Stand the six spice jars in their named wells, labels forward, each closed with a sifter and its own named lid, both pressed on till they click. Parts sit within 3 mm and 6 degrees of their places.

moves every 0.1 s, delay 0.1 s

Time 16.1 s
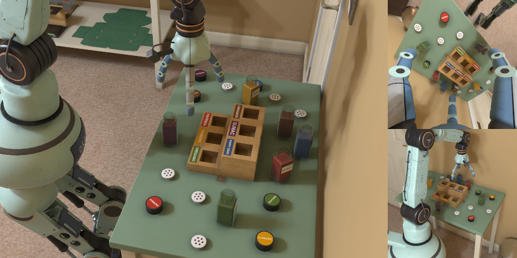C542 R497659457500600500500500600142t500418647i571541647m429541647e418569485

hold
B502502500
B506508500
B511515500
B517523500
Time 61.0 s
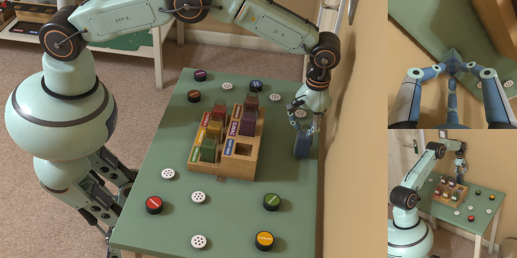C542 R578713482500600500488500599031t500477647i521512647m479512647e497623501

R500497500t500512495
R499493500i487492493
R496484499500502499500
R491477497500507500500
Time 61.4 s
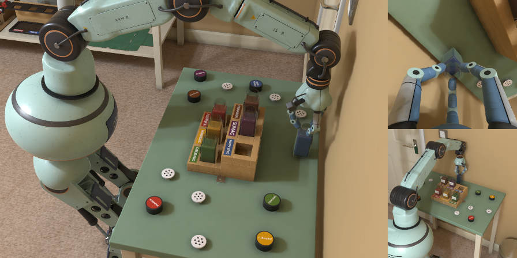C542 R577710482500600500489500599031t500477647i520512646m479512646e496621501

R484475495500521500500t500514494i485491492m517489491
R480477493500535500500t500515493i483490491m519488490
R478478492500544500500t500517492i481489490m521487489
R478480492500548501500
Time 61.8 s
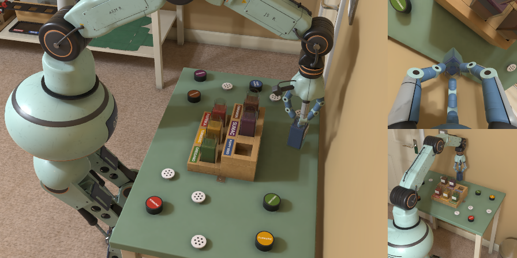C542 R569700479501600500536500593031t500477646i520512646m480512646e489608501

R478480492500549501500
R478480492500549501500
R478479492500549501500
R478479493500549500500
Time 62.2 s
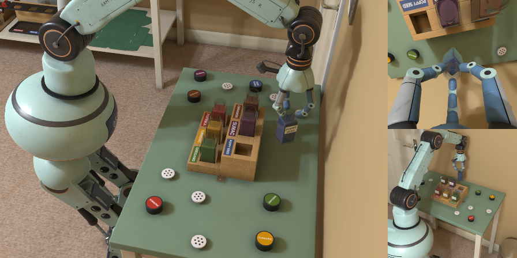C542 R560691476500600500590500544030t500477646i520512646m480512646e481598500

R478480493500549500500
R477480492500549501500
R477480492500549501500
R477482492500549500500
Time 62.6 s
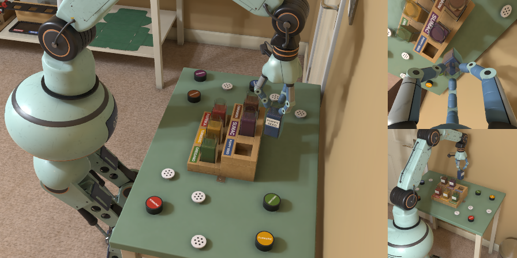C542 R550682472500600500596500471030t500477646i520512646m480512646e472589501

R475488491500549500500
R473495491500549501500
R474505491500549501500m520486489
R477514492500547500500
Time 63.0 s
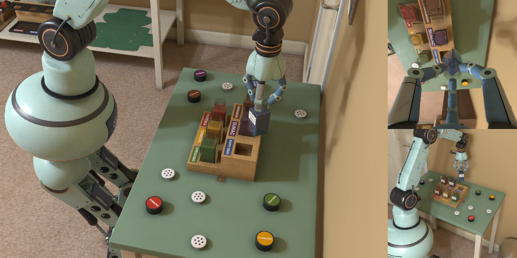C542 R539680468500600500551500414030t500477646i520512646m480512646e465583501

R482518494500538500500
R488517496500525501500
R494511498500513501500
R498504500500504500500
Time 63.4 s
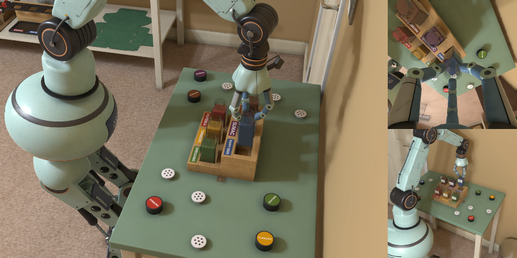C542 R533687466500600500511500401030t500477646i520512646m480512646e464583500

hold
hold
R500503499
R499507499
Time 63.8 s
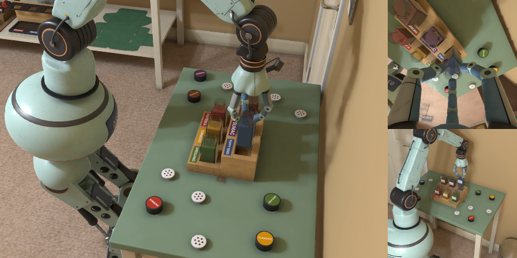C542 R533688466500600500511500401030t500477646i520512646m480512646e464583500

R499509500
R500509500
R500510500
R500511500
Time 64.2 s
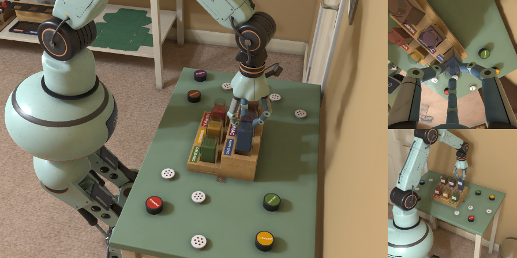C542 R533692466500600500511500401030t500477646i520512646m480512646e465584499

R500512500
R500513500
R500510500
R500506500
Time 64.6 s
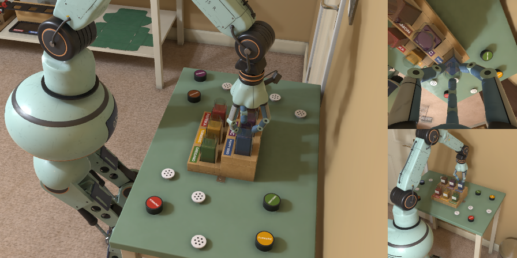C542 R533698466500600500511500401030t500477646i520512646m480512646e467586498

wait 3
R500500500t500508497i490494496m510492495
Rt500499500i499500500m501500500
Rt500498500i502501500m498501500
R499500500t500496500i504502500m497502500
Rt500490500i509505500m491505500
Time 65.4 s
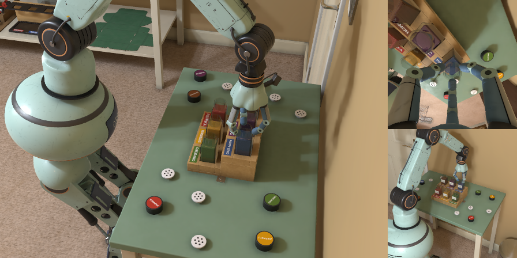C542 R533698466500600500511500401036t500474647i522513646m477513647e468586498

Rt500488500i511506500m490506500
Rt500491500i508505500m492504500
Rt500497500i503502500
Rm499500500
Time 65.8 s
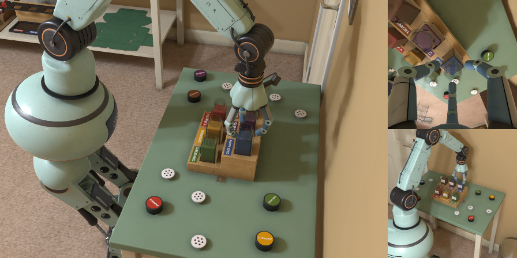C542 R532698466500600500511500401057t500463647i532518647m468518647e468586498

hold
R500493499
R499481497
R493478488
R486483473
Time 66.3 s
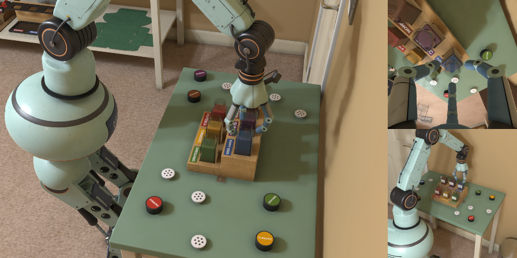C542 R532693465500600500511500401057t500464647i531518647m468518647e465584498

R481497461
R479513456
R478524454
R478528455
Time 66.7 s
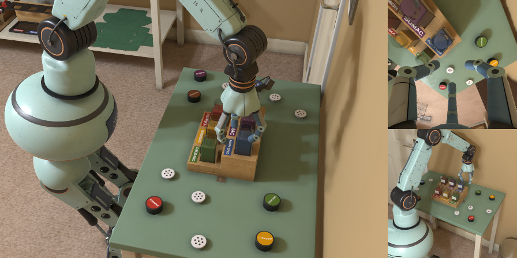C542 R523694448500600500511500401057t500464647i531518647m468518647e464586490

R478530456
R477531456
R478530455
R478530455
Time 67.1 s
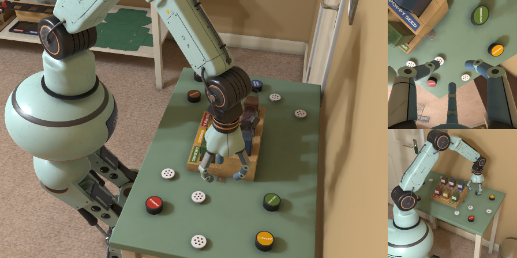C542 R514708428500600501511501401057t500464647i531518647m468518647e465594476

R479529457
R479529459
R482527466
R489522477
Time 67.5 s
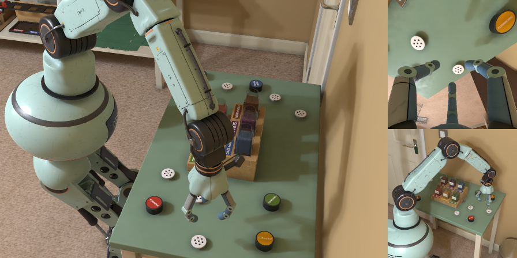C542 R504721409500600501511501401057t500464647i531518647m468518647e465604463

R495515488
R498506496
hold
hold
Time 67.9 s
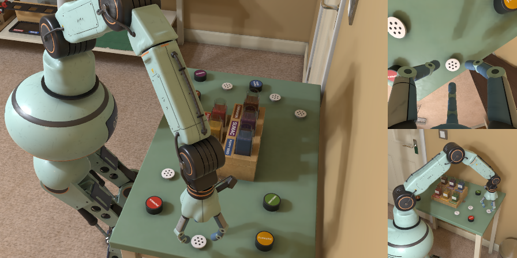C542 R502726404500600500511500401057t500464647i531518647m468518647e465607461

hold
R500511500t500505500i496498500m505498500
R500521499
R500521499t500505500i496498500m505498500
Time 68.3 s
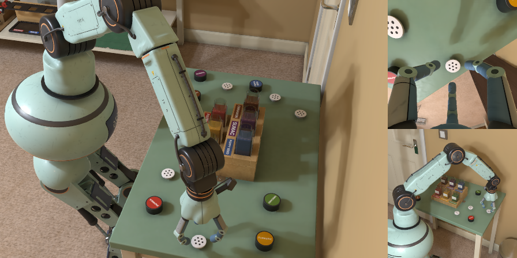C542 R502730404500600500511500401050t500467647i529517647m471517647e466610459

R500516499t500505500i496497500m505497500
R500510500t500505500i496497500m504497500
R500505500t500505500i496498500m505497500
Rt500505500i496498500m505497500
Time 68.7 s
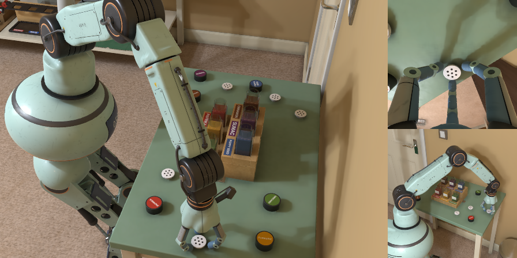C542 R502735404500600500511500401039t500473647i525514646m476514647e467613458

Rt500505500i496498500m505497500
Rt500505500i496498500m505497500
Rt500501499i499499499m502499499
Rt500504498i495497498m506496497
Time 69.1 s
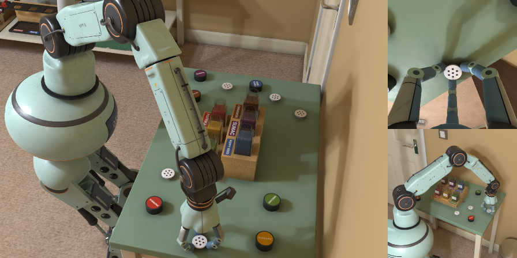C542 R502735404500600500511500401033t500476647i523513647m479512648e467613458

Rt500507497i491495496m509494495
hold
Rm508495497
R499497500i492496497
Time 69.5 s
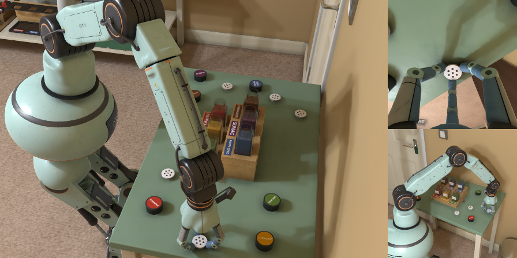C542 R502735404500600500511500401032t500476647i522513646m480512646e467613458

R500493502500499500500
R501485508500498500500
R502478517500494500500
R504474532500483500500
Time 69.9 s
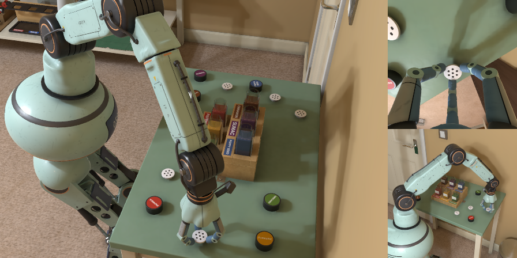C542 R502729408500600500516500401032t500477647i522513646m480512647e466607462

R506474546501472500500
R506474553501465500500
R506475554500461500500
R506474554500458500500
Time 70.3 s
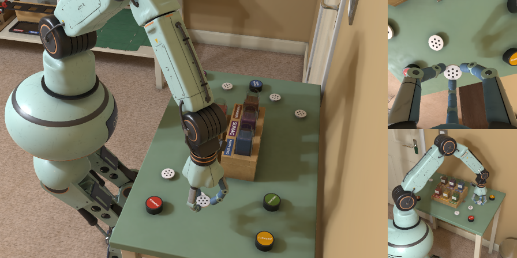C542 R505718429501600499561499421032t500477647i522513646m480512647e464593477

R507474553501458501500i493495497
R507474554501458501500
R507475554501458501500
R506476553501459500500
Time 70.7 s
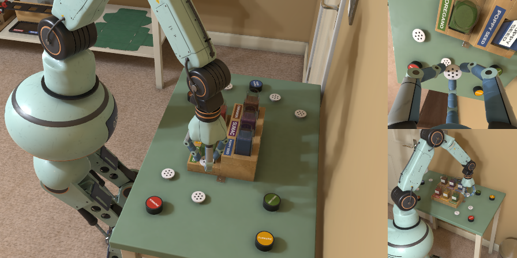C542 R508707453500600499596500472032t500477647i522513646m480512647e459582493

R506477550501460500500
R505486539501469501500
R503496527501480501500
R502500514501489500500
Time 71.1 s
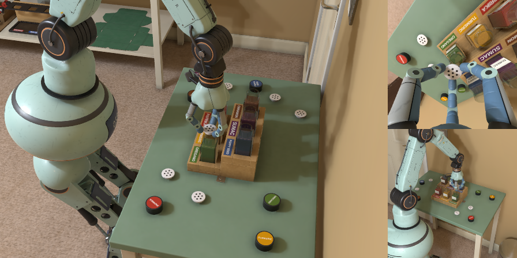C542 R510700470500600499598500519032t500477647i522513646m480512647e455577502

R501500504
hold
hold
R500507499501499500500
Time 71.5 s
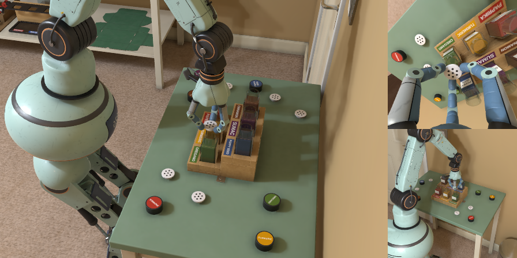C542 R510700471500600500598500522032t500477647i522513646m480512647e455577503

R500513498501498500500
R500514498500497500500
R500512499
R499511500
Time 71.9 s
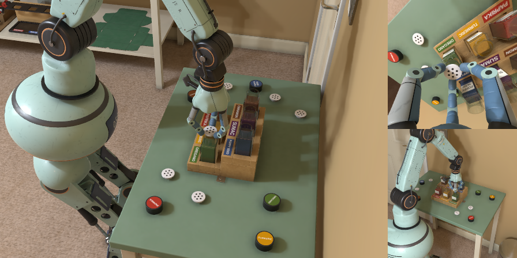C542 R510706471500600500597500525032t500477647i522513646m480512647e458579501

R500511500
R500506500
R500502500
hold
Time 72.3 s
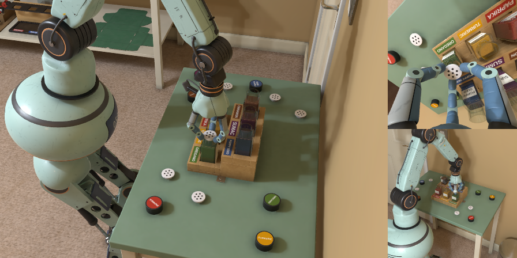C542 R510709471500600500597500525032t500477647i522513646m480512647e460580500

hold
Rt500503499i496498499m504497499
Rt500501500i499500500m501500500
Rt500498500i502501500m498501500
Rt500496500i503502500m497502500
hold
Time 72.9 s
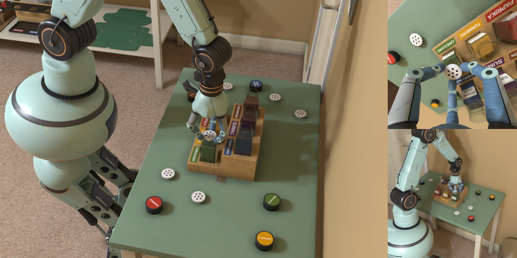C542 R510709471500600500597500525036t500475647i524514646m478513647e460580500

Ri502501500
Rt500499500i500499500m498501500
Rt500499500i500499500
R500496500
R500488500
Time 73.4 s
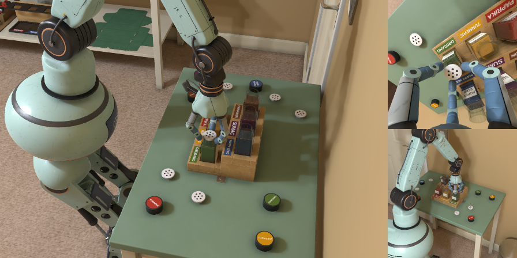C542 R510708471500600500597500525041t500472647i525514646m476515647e459580500

R500487500
R500493500i500501500
hold
hold
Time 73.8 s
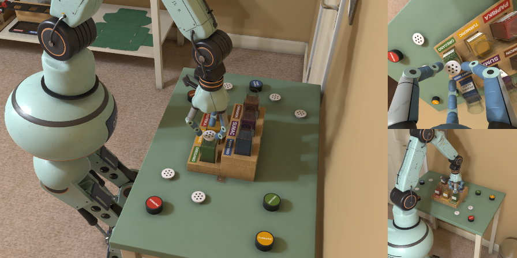C542 R510705471500600500597500525041t500472647i525514646m475515647e457578501

hold
R500499500t500513500i490494500m511493500
R500498500
R500500500t500512500i490494500m511493500
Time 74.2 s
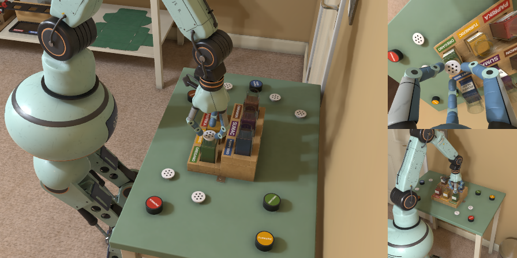C542 R510704471500600500597500525026t500481647i519511647m482511647e457578501

R500504500m506497499
R500508500t500502499i498499499m503498498
R500510500i498499500m501499500
R500511500
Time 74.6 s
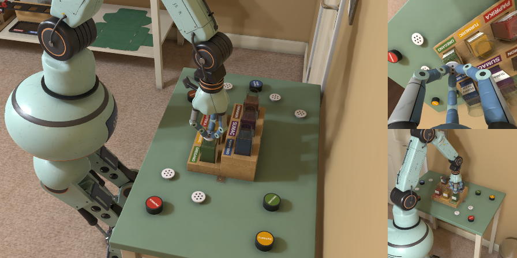C542 R510706471500600500597500525014t500485646i514508646m488507646e458579501

R500514500i499500500m500500501
R500515500t500504499i495497498m505497498
R500517500t500508497i490494495m510495495
R500517500t500513494i484491491m515491491
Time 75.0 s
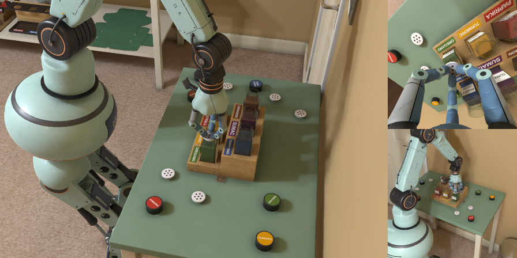C542 R509707471500600500597500525009t500487645i511506644m491506645e459579500

Rt500513494i485491491m515490490
Rm511494493
Rt500507498i490495494m510494494
R503511501i491496495
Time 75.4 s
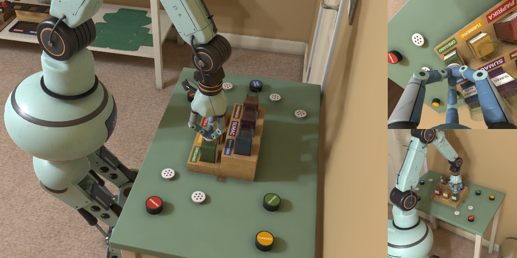C542 R509708470500600500597500525000t500493641i506502641m495503641e459580500

R502503501t500498502i498500499m501500499
R502492500t500483505i513509504m486509504
R500482496t500474505i524515505m475514505
R497476488t500475503i523514504m476514504
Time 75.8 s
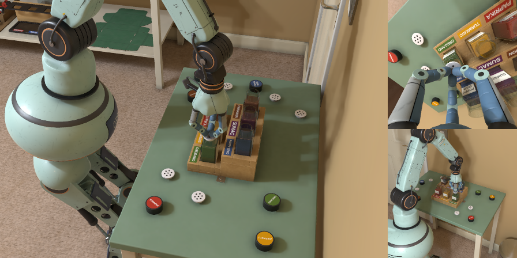C542 R510704470500600500597500525022t500479646i516509645m485509645e457578501

R492483470
R489497454
R489517452
R490535457
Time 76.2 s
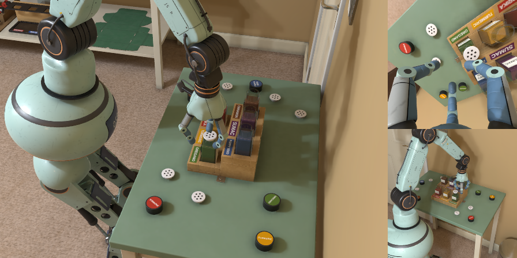C542 R505703453500600501597499525056t500464646i531518646m469518646e456580494

R492547465
R494549472
R495541481
R497529490
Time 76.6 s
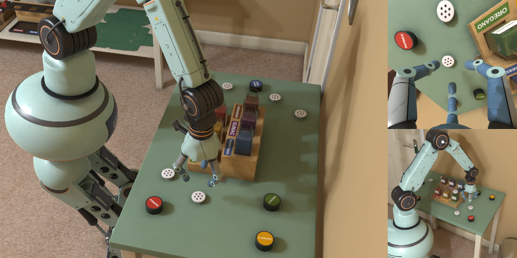C542 R502722440500600501597500525056t500464646i531518646m469518646e465591480

R498515496
R500505499
hold
hold
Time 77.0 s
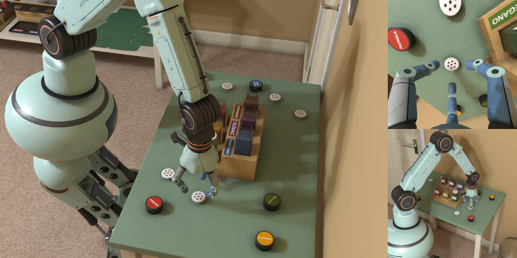C542 R502726439500600500597500525056t500464646i531518646m469518646e466594478

R499510500t500505500i496498500m504498500
R499520500
R499521499i496498500m504498500
R500516499t500505500i496498500m504498500
